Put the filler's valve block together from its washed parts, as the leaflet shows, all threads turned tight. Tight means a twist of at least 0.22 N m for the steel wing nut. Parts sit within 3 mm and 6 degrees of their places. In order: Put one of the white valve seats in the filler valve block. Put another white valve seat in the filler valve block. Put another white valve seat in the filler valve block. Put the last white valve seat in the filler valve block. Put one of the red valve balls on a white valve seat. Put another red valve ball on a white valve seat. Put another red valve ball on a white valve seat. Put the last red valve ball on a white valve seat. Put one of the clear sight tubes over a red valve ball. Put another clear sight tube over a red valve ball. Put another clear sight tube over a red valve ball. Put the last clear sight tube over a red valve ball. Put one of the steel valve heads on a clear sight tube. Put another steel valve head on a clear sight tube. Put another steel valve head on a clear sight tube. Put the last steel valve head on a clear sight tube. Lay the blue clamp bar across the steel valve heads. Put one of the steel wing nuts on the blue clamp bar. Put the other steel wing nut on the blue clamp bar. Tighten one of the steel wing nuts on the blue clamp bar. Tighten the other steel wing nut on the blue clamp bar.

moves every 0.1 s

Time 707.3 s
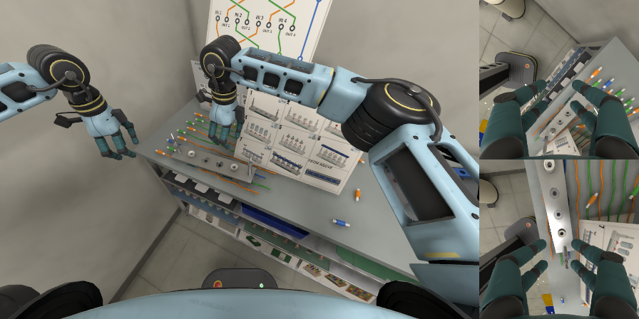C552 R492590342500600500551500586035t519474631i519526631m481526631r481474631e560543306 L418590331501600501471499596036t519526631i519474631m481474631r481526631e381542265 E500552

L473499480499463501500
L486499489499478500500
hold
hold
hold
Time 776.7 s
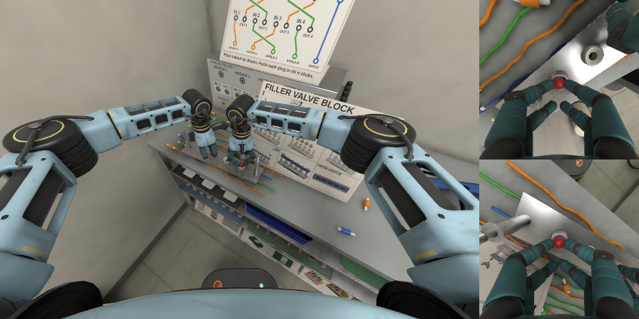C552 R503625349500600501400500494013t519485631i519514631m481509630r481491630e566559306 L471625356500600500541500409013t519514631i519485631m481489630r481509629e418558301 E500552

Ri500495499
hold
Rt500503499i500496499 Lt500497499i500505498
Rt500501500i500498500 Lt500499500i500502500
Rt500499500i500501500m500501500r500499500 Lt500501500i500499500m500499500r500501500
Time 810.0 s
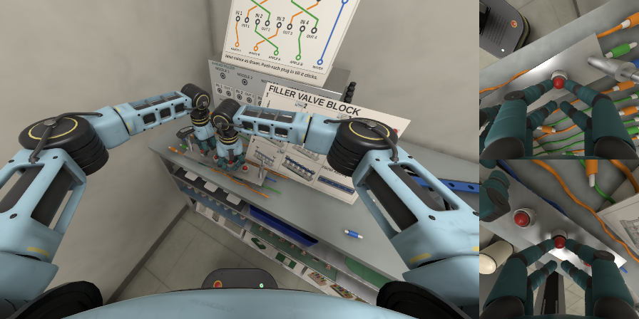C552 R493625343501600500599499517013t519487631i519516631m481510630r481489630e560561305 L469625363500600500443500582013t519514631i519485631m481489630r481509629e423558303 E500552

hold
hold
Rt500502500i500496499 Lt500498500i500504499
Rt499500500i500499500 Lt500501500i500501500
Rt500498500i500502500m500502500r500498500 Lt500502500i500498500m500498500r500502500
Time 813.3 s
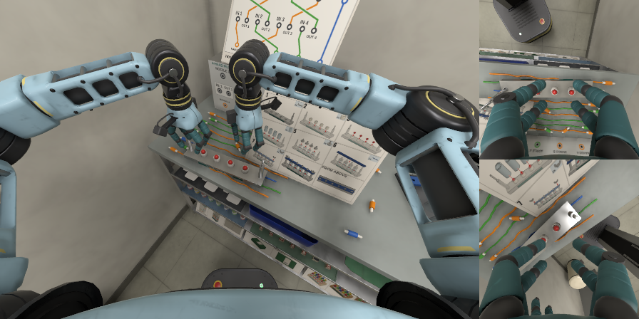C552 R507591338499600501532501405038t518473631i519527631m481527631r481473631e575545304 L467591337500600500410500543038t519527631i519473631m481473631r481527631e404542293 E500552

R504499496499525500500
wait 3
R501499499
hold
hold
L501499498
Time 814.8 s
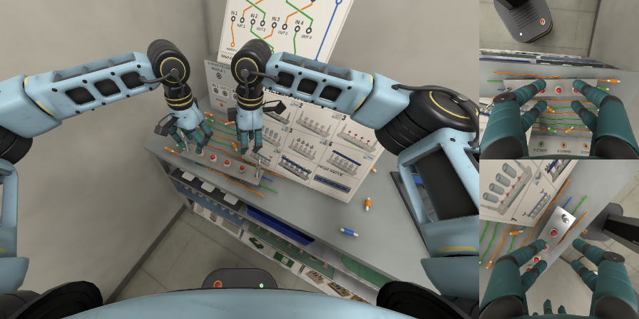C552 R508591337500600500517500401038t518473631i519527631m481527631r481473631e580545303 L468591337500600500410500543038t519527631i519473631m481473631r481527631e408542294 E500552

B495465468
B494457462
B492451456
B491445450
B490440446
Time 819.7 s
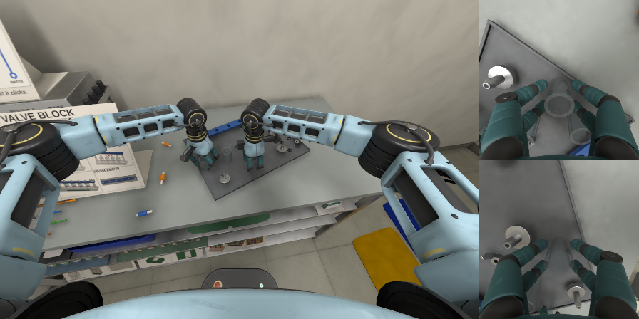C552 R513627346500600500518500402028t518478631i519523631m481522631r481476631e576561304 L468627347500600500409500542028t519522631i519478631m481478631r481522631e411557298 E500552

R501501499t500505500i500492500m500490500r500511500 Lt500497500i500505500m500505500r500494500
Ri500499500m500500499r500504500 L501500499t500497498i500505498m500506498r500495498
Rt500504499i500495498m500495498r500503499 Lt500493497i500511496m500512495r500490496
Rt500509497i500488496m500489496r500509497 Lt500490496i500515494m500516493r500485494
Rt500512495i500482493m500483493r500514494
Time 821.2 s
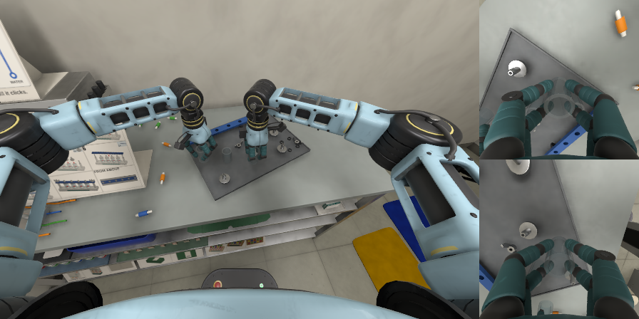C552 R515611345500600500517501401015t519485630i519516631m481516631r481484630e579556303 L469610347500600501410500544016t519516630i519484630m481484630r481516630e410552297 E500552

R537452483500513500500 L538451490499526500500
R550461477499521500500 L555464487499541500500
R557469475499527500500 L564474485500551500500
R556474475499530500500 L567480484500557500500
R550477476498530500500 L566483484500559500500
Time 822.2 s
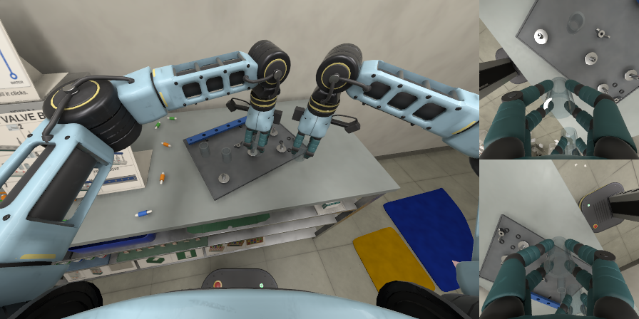C552 R547591332499600500457500410015t519485630i519516631m481516631r481484630e608547287 L516591337499600500539500592016t519516630i519484630m481484630r481516630e445542305 E500552

hold
hold
hold
L499499499501500500500
hold
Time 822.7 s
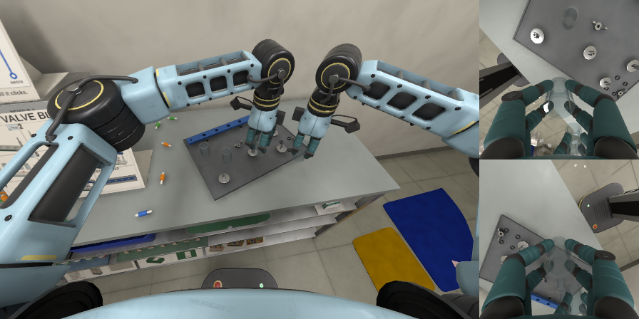C552 R547591331500600500457500410015t519485630i519516631m481516631r481484630e608547287 L517590336500600500544500590016t519516630i519484630m481484630r481516630e447542305 E500552

hold
hold
R498499499
hold
R498499499
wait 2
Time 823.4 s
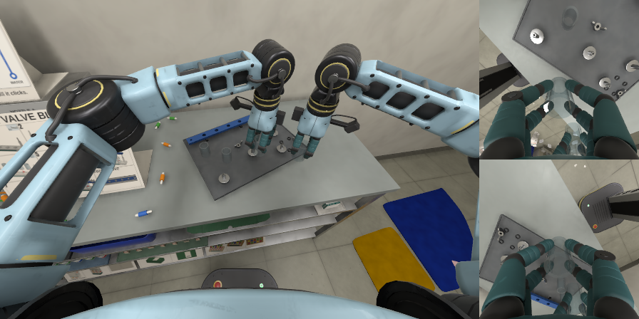C552 R546591332500600500457500410015t519485630i519516631m481516631r481484630e608547287 L517590337500600500544500590016t519516630i519484630m481484630r481516630e447542305 E500552

B500502502
B501509509
Lt499492497i501512495m501513495r501487494 B502519520
Rt499509498i501483493m501484494r501515494 B503529530
B504539540
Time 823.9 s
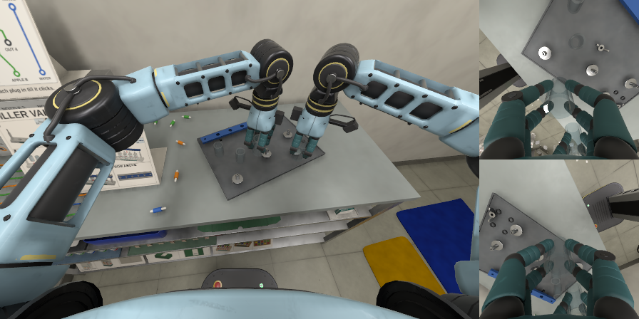C552 R545591332499600500457500410015t519485631i519516631m481516631r481484630e609547286 L515590337500600500543500590016t519516630i519484630m481484630r481516630e448542306 E500552

Li501512495m501513495r501487495 B504547548
B504553555
Li501512495m501513495r501488495 B504559560
L500499497 B504563565
Li501512495m501513495r501488495 B504566568
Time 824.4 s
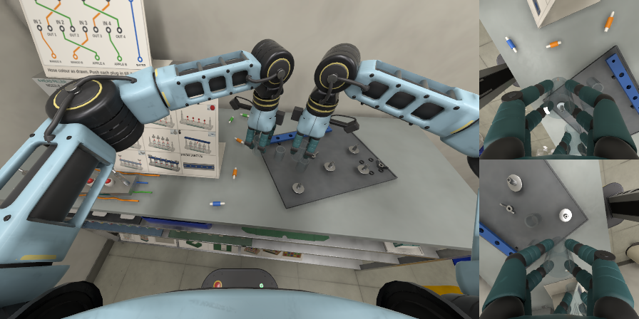C552 R546591331500600500457500410015t519485631i519516631m481516631r481484630e612547283 L516590336500600500544500590016t519516630i519484630m481484630r481516630e452542306 E500552

Li501512495m501513495r501487495 B504567570
Li501512495m501513495r501487495 B504567569
Li501512495m501513495r501487495 B504565567
Li501512495m501513495r501488495 B504561563
Li501512495m501513495r501488495 B504556558
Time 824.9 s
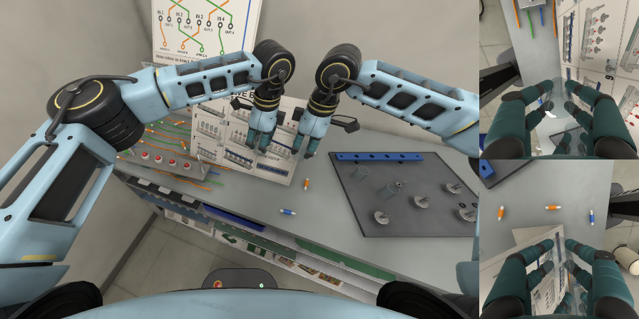C552 R547590331500600500457500410015t519485631i519516631m481516631r481484630e613547284 L517590336500600500544500590016t519516630i519484630m481484630r481516630e453542305 E500552

Li501512495m501513495r501488495 B504549551
Li501512495m501513495r501487495 B503542543
Li501512495m501513495r501487495 B503533535
Rt499509496i501483493m501484494r501515494 Li501512495m501513495r501488495 B503524525
Ri501483493m501485494r501515494 Li501512495m501513495r501488495 B502514515
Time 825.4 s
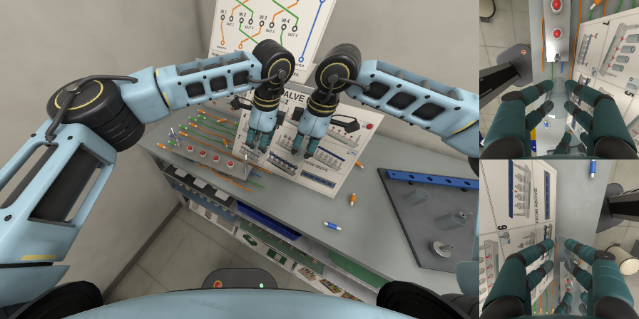C552 R547590331500600500457500410015t519485631i519516631m481516631r481484630e610547286 L517590336500600500544500590016t519516630i519484630m481484630r481516630e450542305 E500552

Ri501483493m501484494r501515494 Li501512495m501513495r501488495
Ri501483493m501484494r501515494 Li501512495m501513495r501488495
Ri501483493m501484494r501515494 Li501512495m501513495r501488495
Ri501483493m501484494r501515494 Li502512495m502513495r501488495
Ri501483493m501484494r501515494 Li502512495m502513495r502488495
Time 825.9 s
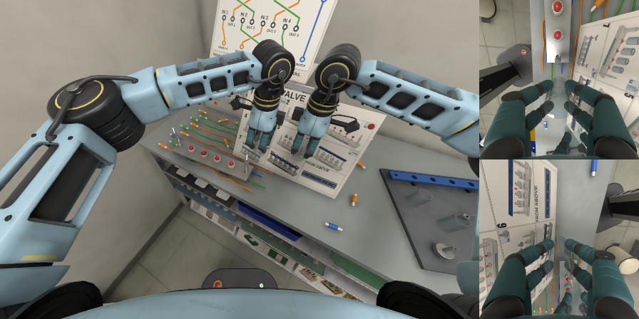C552 R546591332500600500457500410015t519485631i519516631m481516631r481484630e607547287 L517590336500600500544500590016t519516630i519484630m481484630r481516630e446542305 E500552

Ri501483493m501484494r501515494 Li502512495m502513495r502488495
Ri501483493m501484494r501515494 Li502512495m502513495r502488495
Ri501483493m501484494r501515494 Li502512495m502513495r502488495
Ri501483493m501484494r501515494 Li502512495m502513495r502488495
Ri501483493m501484494r501515494 Li502512495m502513495r502488495
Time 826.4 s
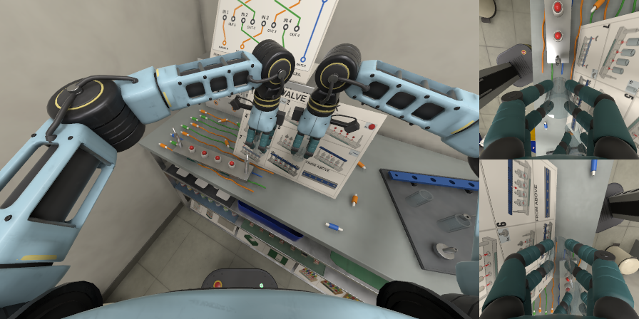C552 R546591332500600500457500410015t519485631i519516631m481516631r481484630e607547287 L517591336500600500544500590016t519516630i519484630m481484630r481516630e447542305 E500552

Ri501483493m501484494r501515494 Li502512495m502513495r502488495
Ri501483493m501484494r501515494 Li502512495m502513495r502488495
R495499500i501483493m501484494r501515494 L495499500i502512495m502513495r502488495
R485499503i501483493m501484494r501515494 L485499505i502512495m502513495r502488495
R472499506i501483493m501484494r501515494 L472499511i502513495m502513495r502488495
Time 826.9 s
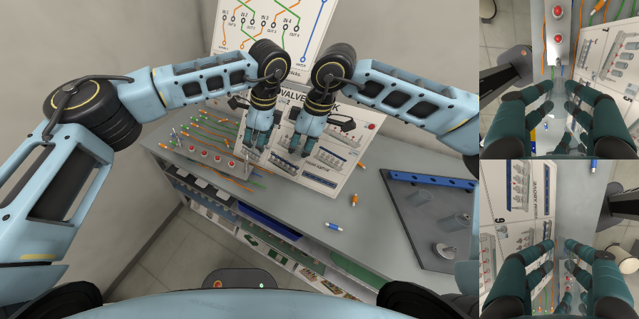C552 R543591333500600500457500410015t519485631i519516631m481516631r481484630e606547288 L514590338500600500543500590016t519516630i519484630m481484630r481516630e445542305 E500552

R456499510i501483493m501484494r501515494 L457500517i502513495m502513495r502488495
R445500513i501483493m501484494r501515494 L447500521i502512495m502513495r502488495
R439500515i501483493m501484494r501515494 L441500524i502512495m502513495r502488495
R438499515i501483493m501484494r501515494 L439499525i502512495m502513495r502488495
R437499515i501483493m501484494r501515494 L439499525i502513495m502513495r502488495
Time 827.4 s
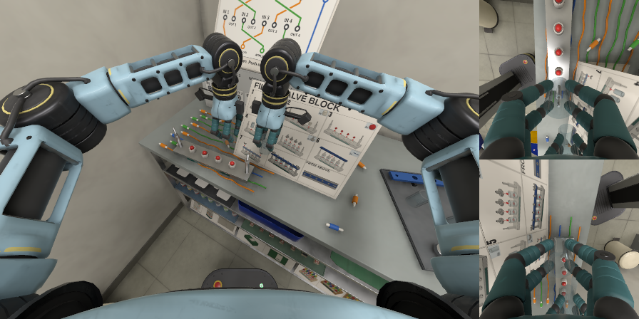C552 R519591339500600499457499410015t519485631i519516631m481516631r481484630e587546300 L490591348500600500544500590016t519516630i519484630m481484630r481516630e429543304 E500552

R438499515i501483493m501484494r501515494 L441499524i502513495m502513495r502488495
R442499514i501483493m501484494r501515494 L445500523500499500500i502513495m502513495r502488495
R450499512i501483493m501484494r501515494 L452500520i502512495m502513495r502488495
R462499509i501483493m501484494r501515494 L463499515i502512495m502513495r502488495
R474499506i501483493m501484494r501515494 L475499510i502513495m502513495r502488495
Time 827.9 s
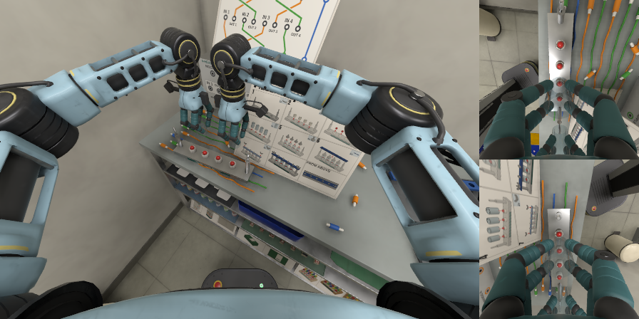C552 R497591345501600499457499410015t519485631i519516631m481516631r481484630e563545305 L468591358501600500543500590016t519516630i519484630m481484630r481516630e418544301 E500552

R487499503i501483493m502484494r501515494 L487499504i502513495m502513495r502488495
Ri501483493m502484494r501515494 L496499501i502513495m502513495r502488495
Ri502483493m502484494r502515494 Li502513495m502513495r502488495
Ri502483493m502484494r502515494 Li502513495m502513495r502488495
Ri502483493m502484494r502515494 Li502513495m502513495r502488495
Ri502483493m502484494r502515494 Li502513495m502513495r502488495
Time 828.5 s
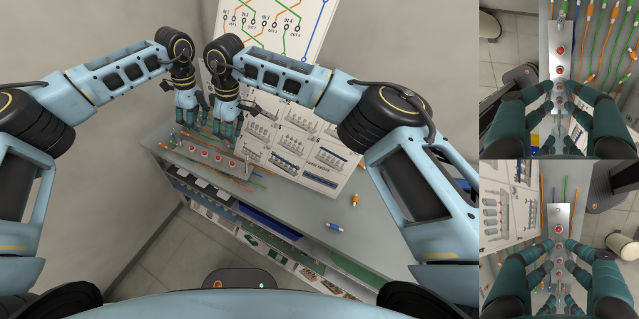C552 R494591346500600500457500410015t519485631i519516631m481516631r481484630e559545305 L466591359501600500543500590016t519516630i519484630m481484630r481516630e417544300 E500552

Ri502483493m502484494r502515494 Li502513495m502513495r502488495
Ri502483493m502484494r502515494 Li502513495m502513495r502488495
Ri502483493m502484494r502515494 Li502513495m502513495r502488495
Ri502483493m502484494r502515494 Li502513495m502513495r502488495
Ri502483493m502484494r502515494 Li502513495m502513495r502488495
Ri502483493m502484494r502515494 Li502513495m502513495r502488495
Ri502483493m502484494r502515494 Li502513495m502513495r502488495
Ri502483493m502484494r502515494 Li502513495m502513495r502488495
Ri502483493m502484494r502515494 Li502513495m502513495r502488495
R502500498i502483493m502484494r502515494 Li502513495m502513495r502488495
Ri502483493m502484494r502515494 Li502513495m502513495r502488495
Ri502483493m502484494r502515494 Li502513495m502513495r502488495
Ri502483493m502484494r502515494 Li502513495m502513495r502488495
R501499499i502483493m502484494r502515494 Li502513495m502513495r502488495
Ri502483493m502484494r502515494 Li502513495m502513495r502488495
Ri502483493m502484494r502515494 Li502513495m502513495r502488495
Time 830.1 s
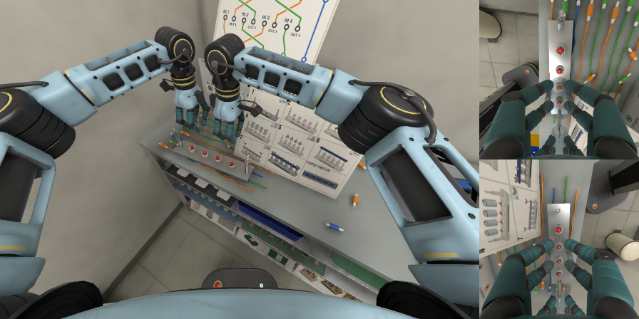C552 R494591346500600500457500410015t519485631i519516631m481516631r481484630e559545305 L466591359501600500543500590016t519516630i519484630m481484630r481516630e417544300 E500552

R501508499i502483493m502484494r502515494 L501508499i502513495m502513495r502488495
R501521499i502483493m502484494r502515494 L502520499500500501500i502513495m502513495r502488496
R502536499i502483493m502484494r502515494 L502535499i502513495m502513495r502488496
R502546500i502483493m502484494r502515494 L502546499i502513495m502513495r502488496
R502548499i502483493m502484494r502515494 L502549499i502513495m502513495r502487495
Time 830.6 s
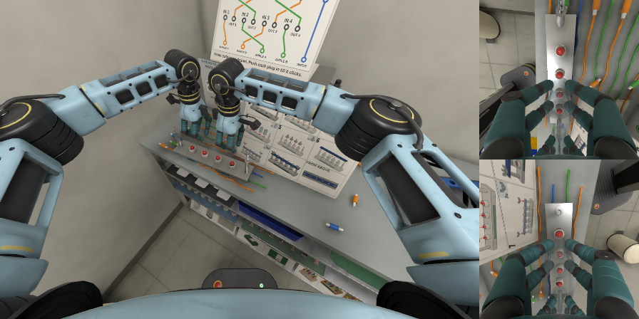C552 R495604346500600500457500410015t519485631i519516631m481516631r481484630e560550306 L466604359500600500543501590016t519516630i519484630m481484630r481516630e417549301 E500552

R501545499i502483493m502484494r502515494 L501545498i502513495m502513495r502487495
R501536498i502483493m502484494r502515494 L501535498i502513495m502513495r502487495
R500526498i502483493m502484494r502515494 L501525498i502513495m502513495r502487495
R501515499i502483493m502484494r502515494 L501515499i502513495m502513495r502487495
Ri502483493m502484494r502515494 L500507499i502513495m503513495r503487495
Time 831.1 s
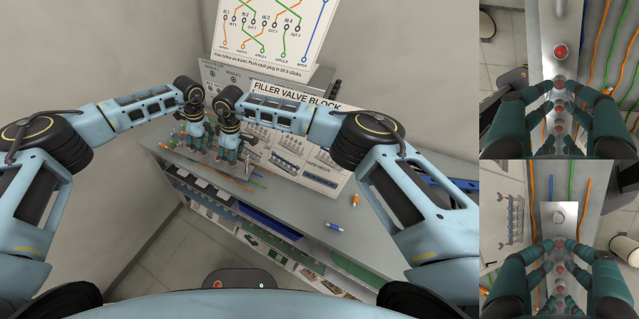C552 R495618346500600500457500410015t519485631i519516631m481516631r481484630e560557306 L466618359500600500543500590016t519516630i519484630m481484630r481516630e417556301 E500552

R501501499i502483493m502484494r502515494 Li503513495m503513495r503487495
Ri502483493m502484494r502515494 Li503513495m503513495r503487495
Ri502483493m502484494r502515494 Li503513495m503513495r503487495
Ri502483493m502484494r502515494 Li503513495m503513495r503487495
R500500498i502483493m502484494r502515494 L501500498i503513495m503513495r503487495
R500503498i502483493m502484494r502515494 L502502498501500500500i503513495m503513495r503487495
R500505498500499499500i502483493m502484494r502515494 L502505498i503513495m503513495r503487495
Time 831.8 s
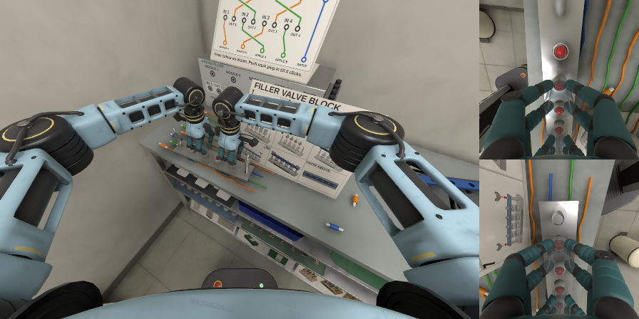C552 R495619346500600500457500410015t519485631i519516631m481516631r481484630e560558306 L467619359500600500543500590016t519516630i519484630m481484630r481516630e417556301 E500552

R500505499i502483493m502484494r502515494 L501505499i503513495m503513495r503487495
R500505499i502483493m502484494r502515494 L500505499i503513495m503513495r503487495
R501506499i502483492m502484493r502515493 L500505499i503513495m503513495r503487495
R501506499i502483492m502484493r502515493 L501505499i503513495m503513495r503487495
R501506499i502483493m502484494r502515494 L501505499i503513495m503513495r503487495
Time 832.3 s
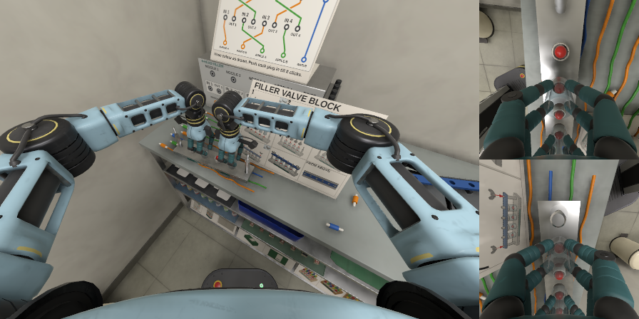C552 R494622346501600500458500409015t519485631i519515631m481516631r481483630e559559306 L467622359500600501543500590016t519516630i519484630m481484630r481516630e417557301 E500552

R501505499t499509497i502484493m502485494r502515494 L501505499i503513495m503513495r503487495
R501505499i502484493m502485494r502516494 L500505498i503513495m503513495r503487495
R501504499i502484493m502485494r502516494 L500504498i503513495m503513495r503487495
Ri502484493m502485494r502516494 Li503513495m503513495r503487495
Ri502484493m502485494r502516494 Li503513495m503513495r503487495
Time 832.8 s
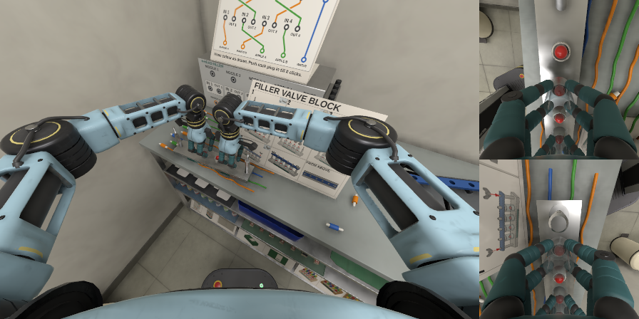C552 R494624346501600500458500409015t518485631i519515631m481516631r481483630e559560306 L466624359500600501543500590016t519516630i519484630m481484630r481516630e417558301 E500552

Ri502484493m502485494r502516494 Li503513495m503513495r503487495
Ri502484493m502485494r502516493 Li503513495m503513495r503487495
Rt499508497i502486494m502486495r502514494 Lt499493497i503511495m503512495r503489495
Rt500504499i501493498m501494498r501506498 Lt499497499i501505498m501505498r501495498
Rt500499500i500501500m500501500r500499500 Lt500501500i500499500m500499500r500501500
Rt500497500i500503500m500503500r500497500 Lt500502500i500497500m500497500r500503500
Rt500496500i500504500m500504500r500496500 Lt500504500i500496500m500496500r500504500
Rt500489500i500510500m500510500r500490500 Lt500509500i500491500m500491500r500509500
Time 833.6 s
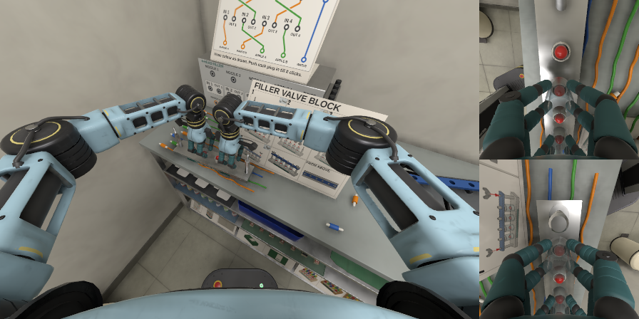C552 R495624346501600500458500409020t519482631i519518631m481518631r481481630e559560306 L466624359500600501543500590020t519518630i519482630m481482630r481518630e417558301 E500552

Rt500489500i500510500m500511500r500489501 Lt500510501i500491501r500510501
Rt500493500i500507500m500507500r500494501 Lt500506501i500494501r500506501
Rt500499500m500502500r500499500
Rr500501500
hold
Lm500500501
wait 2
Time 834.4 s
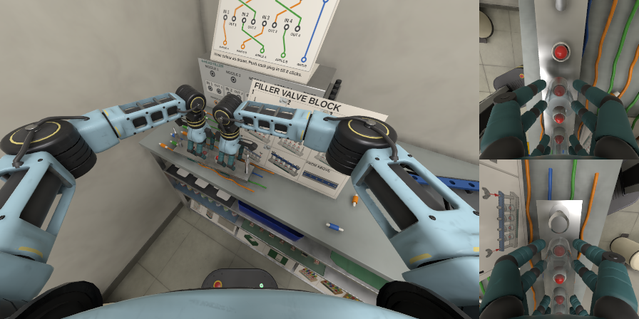C552 R495624346501600500458500409038t519473631i519527631m481527631r481473631e559560305 L466624359500600501543500590038t519527631i519473631m481473631r481527631e417558301 E500552

R501494498501500501500
R501488498 L501499499
R501481499 L501495499
R501474499 L501490499499500500500
R500459499 L500484499
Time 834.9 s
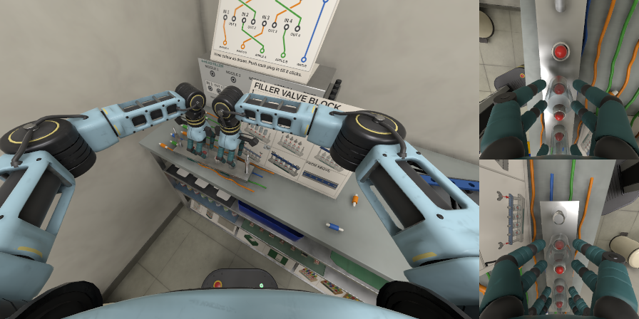C552 R495616346500600501458501409038t519473631i519527631m481527631r481473631e560557306 L466622359500600500543500590038t519527631i519473631m481473631r481527631e417558301 E500552

R502445497 L501477498
R509438491 L502463495
R518441484499499500500 L506451489500498500500
R527458479499492500500 L512448476500492500500
R531477476499484500500 L518452464500484500500
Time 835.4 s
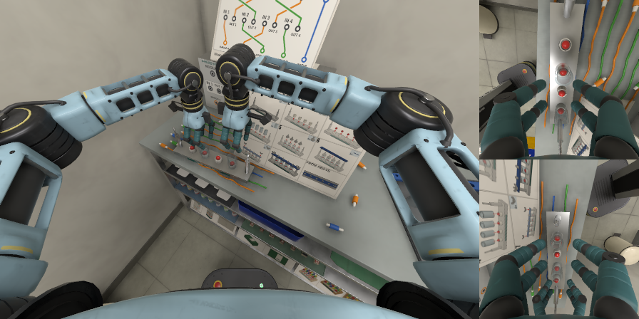C552 R501593341499600501463501407038t519473631i519527631m481527631r481473631e568547305 L469603354500600500537499593038t519527631i519473631m481473631r481527631e415551300 E500552

R530490477499475499500 L521461458499474500500e492480495
R527495479499469499500 L521468459499468500500e496484497
R522497483499469499500 L517476466499468500500e499486498
R517498486499474499500 L512483474499473500500e500491499
R511499491499483500500 L507490485499483500500e501497500
